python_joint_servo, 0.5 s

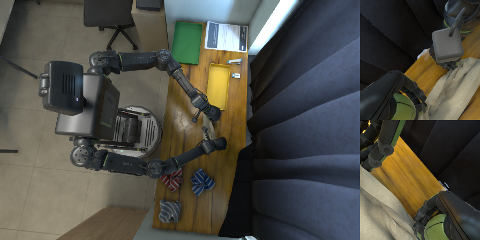R joints 77 10 -95 39 -101 41 -165, 692 -83 764, -4 1 -100, 94 33 -3, 0, tips 16 42 122, 21 56 124, 4 58 124, -13 55 121, -27 57 110. L joints 73 21 -79 72 50 -56 40, 642 47 832, 4 -4 -100, -95 30 -5, 0, tips 16 -42 123, 22 -56 126, 4 -53 124, -13 -49 122, -27 -50 109. Torso joints 355. Base. Camera 467 -190 1922, -2 20 -98, 100 8 0
right.servo_j([1.340, 0.183, -1.655, 0.687, -1.755, 0.709, -2.874])
right.gripper.move(0.000)
right.move_thumb(0.016, 0.042, 0.122)
right.move_index(0.021, 0.056, 0.124)
right.move_middle(0.004, 0.058, 0.124)
right.move_ring(-0.013, 0.055, 0.121)
right.move_little(-0.027, 0.057, 0.110)
left.servo_j([1.277, 0.361, -1.376, 1.260, 0.874, -0.977, 0.702])
left.gripper.move(0.000)
left.move_thumb(0.016, -0.042, 0.123)
left.move_index(0.022, -0.056, 0.126)
left.move_middle(0.004, -0.053, 0.124)
left.move_ring(-0.013, -0.049, 0.122)
left.move_little(-0.027, -0.050, 0.109)
torso.move(0.355)
base.move(0.000, 0.000, 0.000)

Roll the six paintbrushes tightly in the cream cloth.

right.servo_j([1.342, 0.194, -1.661, 0.711, -1.765, 0.709, -2.854])
right.move_thumb(0.016, 0.046, 0.121)
right.move_index(0.021, 0.053, 0.123)
right.move_middle(0.004, 0.055, 0.124)
right.move_ring(-0.013, 0.053, 0.121)
right.move_little(-0.027, 0.055, 0.110)
left.move_thumb(0.018, -0.059, 0.116)
left.move_index(0.020, -0.043, 0.121)
left.move_middle(0.005, -0.050, 0.123)
left.move_ring(-0.013, -0.050, 0.122)
